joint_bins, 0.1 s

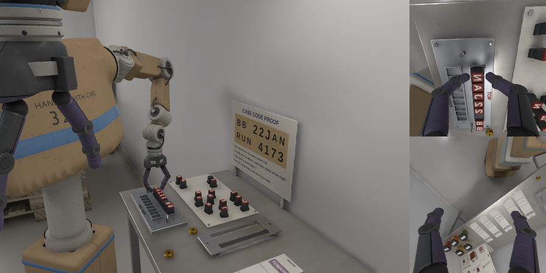R joints 160 36 -146 104 -76 48 46, 338 -371 481, 0 0 -100, 0 100 0, 126, tips 0 -74 146, 0 74 147. L joints 46 85 -121 125 -19 -38 -33, 78 424 48, 0 0 -100, 73 68 0, 30, tips 0 23 146, 0 -23 147. Torso joints 704. Base. Camera 580 -618 630, -26 92 -30, 96 28 0

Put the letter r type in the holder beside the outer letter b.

128 128 128 128 128 128 128 255 128 128 128 128 128 128 138 127 137 132 102 130 135 60 128 128 128 128 128 128 128 128 128 128
